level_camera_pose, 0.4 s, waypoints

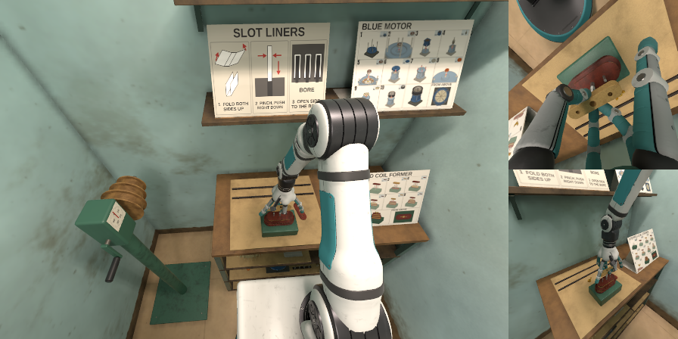R 126 816 505, 0 100 0, -8 0 100, 18, tips 0 -19 147, 98 -32 141, 9 14 145, -8 13 146, -89 -29 145. Base. Camera 1805, 0 74 67, 100 0 0
R532704376500600500492500600018t500500500i500500500m500500500r500500500l500500500 B500500500

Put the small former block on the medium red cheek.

R532705376501600496491504600002t500518489i502499499m505489497r496486495
